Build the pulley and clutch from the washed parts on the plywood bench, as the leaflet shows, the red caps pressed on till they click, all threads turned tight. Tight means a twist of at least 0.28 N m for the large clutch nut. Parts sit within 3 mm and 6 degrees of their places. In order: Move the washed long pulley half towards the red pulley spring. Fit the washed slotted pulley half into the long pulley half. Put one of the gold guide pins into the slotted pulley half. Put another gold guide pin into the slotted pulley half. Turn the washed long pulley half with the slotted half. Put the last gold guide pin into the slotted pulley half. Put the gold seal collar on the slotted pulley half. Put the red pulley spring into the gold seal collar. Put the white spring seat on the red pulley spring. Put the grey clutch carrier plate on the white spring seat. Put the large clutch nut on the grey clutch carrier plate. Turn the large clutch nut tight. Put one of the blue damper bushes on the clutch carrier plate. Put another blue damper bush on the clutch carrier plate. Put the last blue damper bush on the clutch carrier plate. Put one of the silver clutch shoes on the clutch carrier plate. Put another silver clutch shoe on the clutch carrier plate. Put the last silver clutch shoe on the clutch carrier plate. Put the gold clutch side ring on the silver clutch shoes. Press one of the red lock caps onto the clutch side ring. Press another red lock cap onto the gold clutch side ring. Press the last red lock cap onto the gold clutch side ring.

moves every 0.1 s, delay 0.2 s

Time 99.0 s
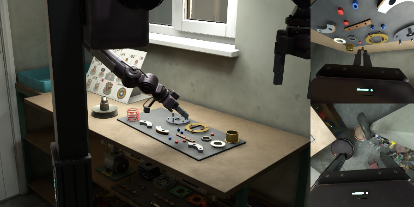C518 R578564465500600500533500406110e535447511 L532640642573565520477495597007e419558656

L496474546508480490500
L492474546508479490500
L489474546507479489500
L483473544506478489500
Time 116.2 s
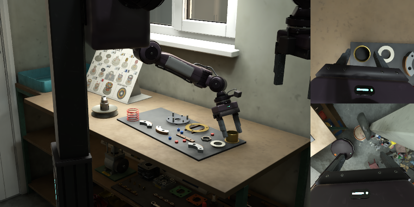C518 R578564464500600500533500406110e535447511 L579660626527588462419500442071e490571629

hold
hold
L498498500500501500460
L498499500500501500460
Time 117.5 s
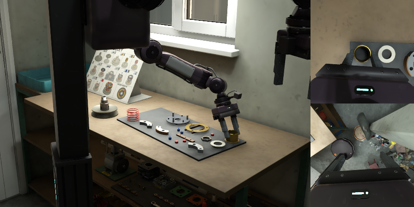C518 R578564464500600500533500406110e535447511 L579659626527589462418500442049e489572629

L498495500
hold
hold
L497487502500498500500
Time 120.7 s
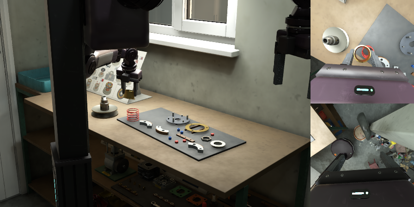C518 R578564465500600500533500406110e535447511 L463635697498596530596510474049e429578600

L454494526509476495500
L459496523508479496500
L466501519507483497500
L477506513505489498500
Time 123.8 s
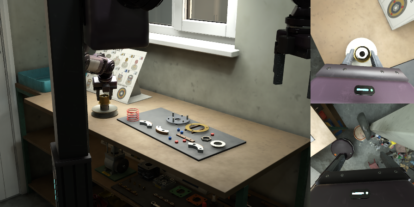C518 R578564465500600500533500406110e535447511 L435649714488589545597500526049e425577604

hold
L499502499
L499505499
L499504499
hold
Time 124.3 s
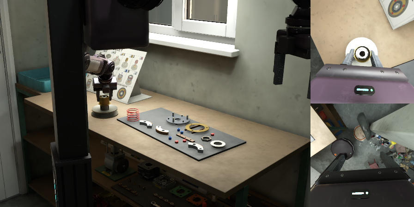C518 R578564465500600500533500406110e535447511 L435650714488588545597500526049e425577604

L499500499
hold
hold
L499509499
L499517499
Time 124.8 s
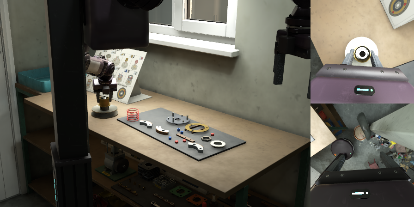C518 R578564465500600500533500406110e535447511 L435651714488588545597500526049e425577604

L499514499
L499508500500500500513
hold
L500501499
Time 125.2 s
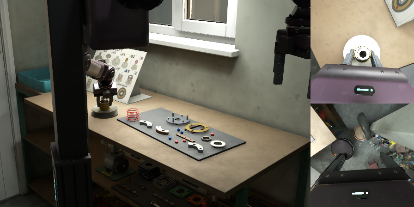C518 R578564465500600500533500406110e535447511 L435657714488588545597500526049e425577606

hold
hold
hold
L499499500
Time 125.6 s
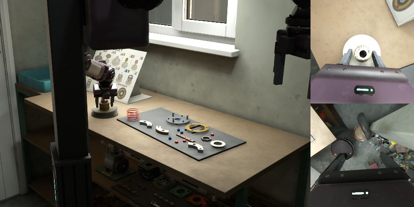C518 R578564465500600500533500406110e535447511 L435657714488588545597500526062e425577606

hold
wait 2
L499478499
L499457499500499499503
L500456499499498499500
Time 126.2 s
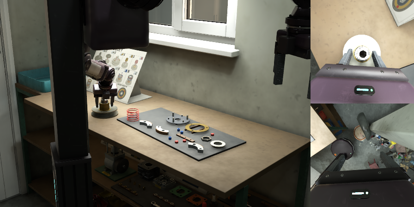C518 R578564465500600500533500406110e535447511 L435654714488589545597500526062e425577605

L503466497499497499505e502500495
L505478496499496499500
L507490494498494498509
L515497490497488496500
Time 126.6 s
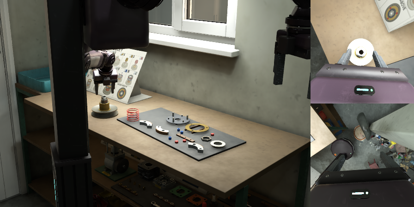C518 R578564464500600500533500406110e535447511 L437638713487589543595499530067e426577602

L523501485496481495503
L532504478494474494500
L538506473493468494500
L541507471494466495500
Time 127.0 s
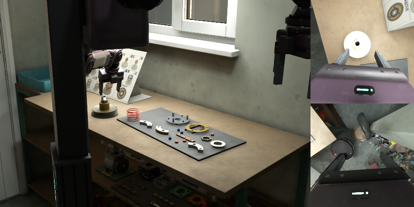C518 R578564465500600500533500406110e535447511 L447639706483593533583495555078e430578602

L541507471494466496500
L537507473495468497500
L532508477496472498500
L522510484497481499500
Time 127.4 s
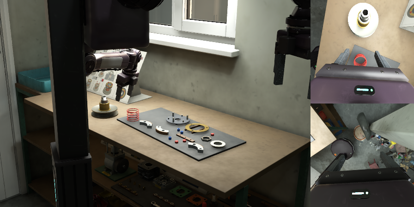C518 R578564465500600500533500406110e535447511 L465642694477596515545497589078e429579611

L512512492498490500500
L505513496499495500500
L502512498
L500509499
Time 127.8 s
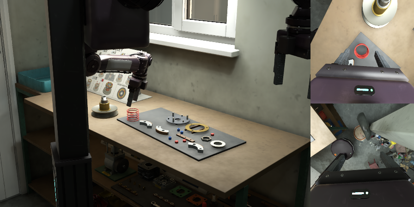C518 R578564465500600500533500406110e535447511 L471647689475596507526500597078e433580615

L499506500
L499503500
hold
hold
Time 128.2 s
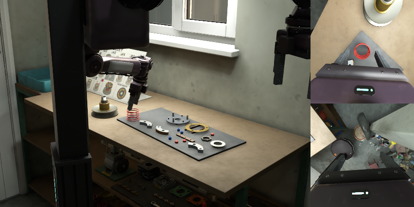C518 R578564465500600500533500406110e535447511 L472650689475597507526500597078e435581614

hold
L499510500
L499519500
L500520500
L499516500
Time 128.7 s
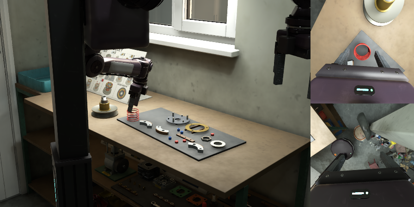C518 R578564464500600500533500406110e535447511 L472654689475597507526500597078e437581614

L499510500
L499505500
hold
hold
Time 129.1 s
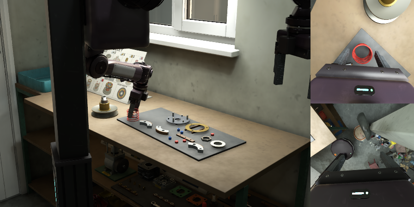C518 R578564465500600500533500406110e535447511 L472659689475597507526500597078e439582613

L499500500500500500460
L499500500500500500460
L499499500500500500460
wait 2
L499500500500500500460
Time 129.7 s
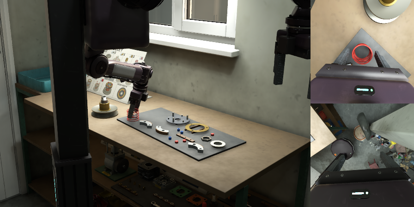C518 R578564465500600500533500406110e535447511 L472660689475597507526500597078e439582613

L499500500500500500460
L499500500500500500490
L499499500500500500490
L499493499500500500490
L499486500
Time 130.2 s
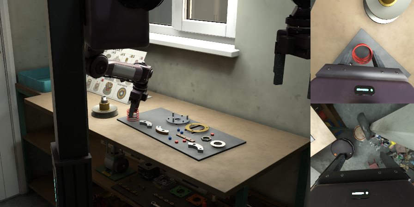C518 R578564464500600500533500406110e535447511 L472659689475597507526500597057e439582613

L499487500
L499492499
hold
hold
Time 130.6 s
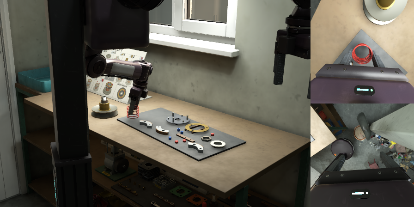C518 R578564465500600500533500406110e535447511 L472655689475597507526500597057e437581614

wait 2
L499499500
hold
L499499500
hold
L497488502
L494468506500501499500
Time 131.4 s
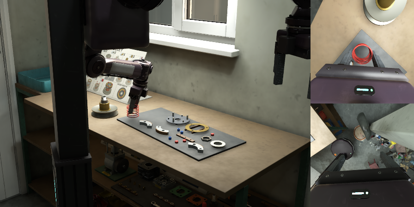C518 R578564465500600500533500406110e535447511 L472655689475596507526500597057e437581614

L487456512500504499500
L479457519500506499500
L474461523499508500500
L470464525500509500500
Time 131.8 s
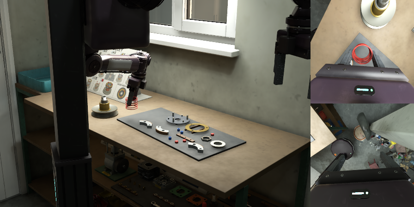C518 R578564465500600500533500406110e535447511 L468641693476597508530499595057e431580615

L465471526500509500500
L461481526500510500500
L458493524501511501500
L455505521501511501500
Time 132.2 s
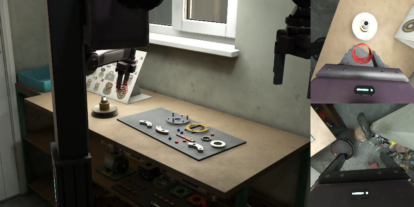C518 R578564465500600500533500406110e535447511 L454627704478597511543500590057e432580616

L461513516500509501500
L475516509500505501500
L487517505501503501500
L494517502
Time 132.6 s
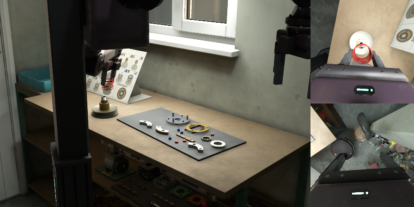C518 R578564465500600500533500406110e535447511 L437630713479597514555500583057e437581616

L497514500
L498509499
L499505499
hold
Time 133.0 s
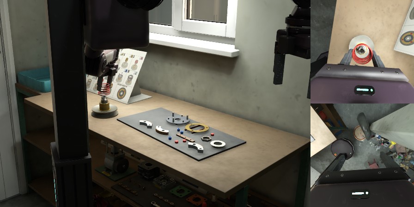C518 R578564465500600500533500406110e535447511 L435636714479597515557500582057e439581616

hold
hold
L500514499
L500526499e502500502
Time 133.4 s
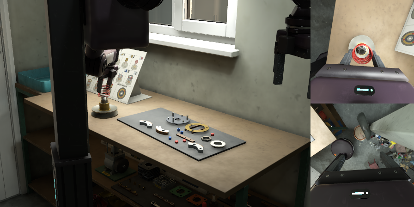C518 R578564465500600500533500406110e535447511 L435637714479597515557500582057e439581616

L500523500
L499514500
L499507499
L499503500
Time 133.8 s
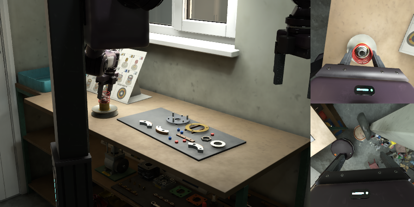C518 R578564465500600500533500406110e535447511 L435647714479597515557500582057e440582616

hold
hold
hold
L499510499
L499520499
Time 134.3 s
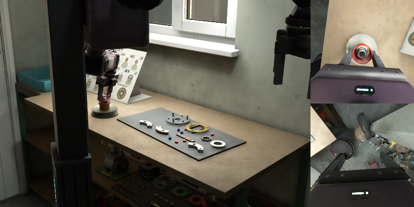C518 R578564465500600500533500406110e535447511 L435648714479597515557500582057e440582616

L499518500
L500510500500500500513
L500504500
hold
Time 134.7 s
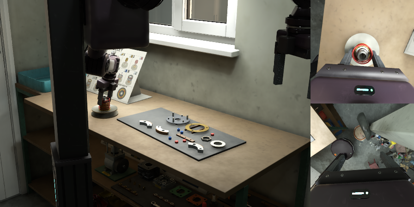C518 R578564465500600500533500406110e535447511 L435655714479597515557500582057e442582618

L499501499
hold
hold
hold
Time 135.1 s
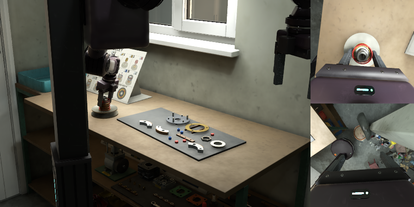C518 R578564465500600500533500406110e535447511 L435655714479597515557500582070e442582618

hold
L499476500
L499456499
L502460497500501500500
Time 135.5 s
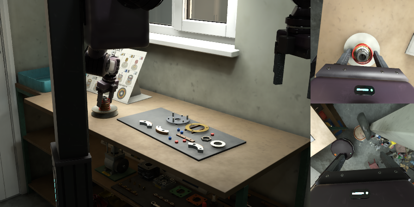C518 R578564465500600500533500406110e535447511 L435651714478596515557500582070e441582617

L504474495499503500500
L508485493498505499500
L512492490498507499503
L522498482497512500500
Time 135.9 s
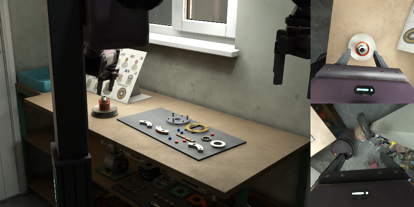C518 R578564465500600500533500406110e535447511 L437639712480597515561500580070e439581614

L532502474496518500506
L539504469496521499500
L542504466495523499507
L542504466495523499500
